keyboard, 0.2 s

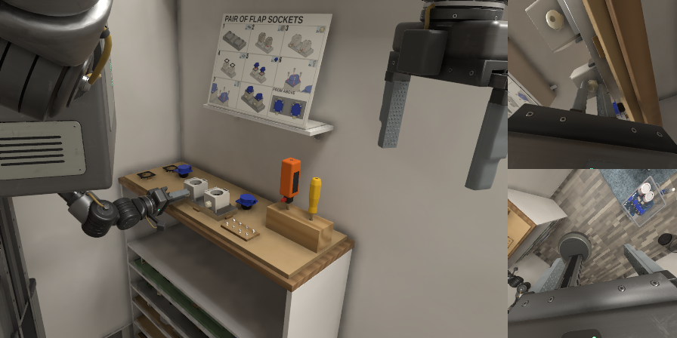R 179 103 340, 0 100 0, 32 0 -95, 110. L -211 513 1089, 70 0 72, -46 77 44, 17. Base. Camera 570, 2 35 94, 100 -5 0

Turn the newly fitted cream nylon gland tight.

L> d1 w1 i16 j17 z11
